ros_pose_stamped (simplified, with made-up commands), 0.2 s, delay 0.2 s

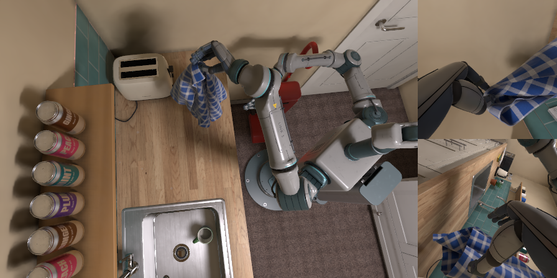R 505 107 394, 58 72 -37, -78 63 0, 93, tips 15 -8 122, 21 101 120, 4 103 123, -13 103 120, -29 100 99. L 612 275 725, 61 64 -46, -75 66 -7, 0, tips 18 -44 121, 21 -58 122, 3 -48 123, -13 -48 119, -28 -50 106. Camera 313 505 1358, 16 -15 -98, -68 -74 0
right_pose: {position: {x: 0.5047, y: 0.1074, z: 0.3935}, orientation: {x: -0.359, y: 0.747, z: 0.241, w: 0.506}}
right_gripper: {position: 0.0931}
right_thumb: {thumb_x: 0.0151, thumb_y: -0.0078, thumb_z: 0.1220}
right_index: {index_x: 0.0210, index_y: 0.1013, index_z: 0.1198}
right_middle: {middle_x: 0.0042, middle_y: 0.1028, middle_z: 0.1230}
right_ring: {ring_x: -0.0128, ring_y: 0.1032, ring_z: 0.1196}
right_little: {little_x: -0.0285, little_y: 0.1001, little_z: 0.0993}
left_pose: {position: {x: 0.6119, y: 0.2755, z: 0.7246}, orientation: {x: -0.369, y: 0.772, z: 0.184, w: 0.483}}
left_gripper: {position: 0.0000}
left_thumb: {thumb_x: 0.0177, thumb_y: -0.0441, thumb_z: 0.1213}
left_index: {index_x: 0.0208, index_y: -0.0583, index_z: 0.1219}
left_middle: {middle_x: 0.0027, middle_y: -0.0478, middle_z: 0.1228}
left_ring: {ring_x: -0.0126, ring_y: -0.0477, ring_z: 0.1194}
left_little: {little_x: -0.0281, little_y: -0.0504, little_z: 0.1060}

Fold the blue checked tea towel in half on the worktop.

right_pose: {position: {x: 0.5047, y: 0.1074, z: 0.3935}, orientation: {x: -0.359, y: 0.747, z: 0.241, w: 0.504}}
right_thumb: {thumb_x: 0.0150, thumb_y: -0.0079, thumb_z: 0.1220}
right_index: {index_x: 0.0210, index_y: 0.1015, index_z: 0.1198}
right_middle: {middle_x: 0.0042, middle_y: 0.1031, middle_z: 0.1229}
right_ring: {ring_x: -0.0129, ring_y: 0.1032, ring_z: 0.1196}
right_little: {little_x: -0.0284, little_y: 0.0998, little_z: 0.0996}
left_pose: {position: {x: 0.6127, y: 0.2756, z: 0.7240}, orientation: {x: -0.369, y: 0.772, z: 0.184, w: 0.483}}
left_thumb: {thumb_x: 0.0197, thumb_y: -0.0737, thumb_z: 0.1028}
left_index: {index_x: 0.0200, index_y: -0.0430, index_z: 0.1168}
left_middle: {middle_x: 0.0056, middle_y: -0.0373, middle_z: 0.1176}
left_ring: {ring_x: -0.0126, ring_y: -0.0485, ring_z: 0.1194}
